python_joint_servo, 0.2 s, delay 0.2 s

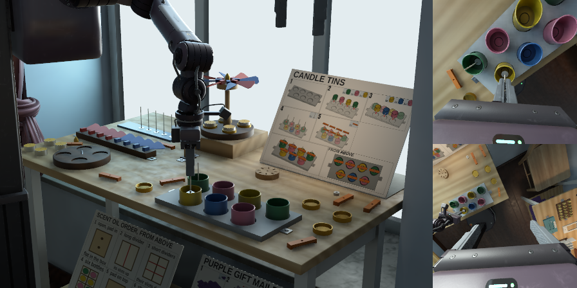R joints 0 138 -4 101 -74 46 106, 393 -473 495, 0 0 -100, 0 -100 0, 110. L joints 76 -12 -114 78 -67 -10 -24, 333 -121 98, 0 0 -100, -42 -91 0, 2. Torso joints 894. Base. Camera -346 -1497 665, 46 83 -31, 88 -48 0
right.servo_j([-0.002, 2.408, -0.066, 1.762, -1.296, 0.804, 1.852])
right.gripper.move(0.110)
left.servo_j([1.320, -0.215, -1.986, 1.363, -1.170, -0.167, -0.413])
left.gripper.move(0.002)
torso.move(0.894)
base.move(0.000, 0.000, 0.000)

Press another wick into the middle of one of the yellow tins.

left.servo_j([1.268, -0.235, -2.033, 1.292, -1.118, -0.181, -0.454])
left.gripper.move(0.000)
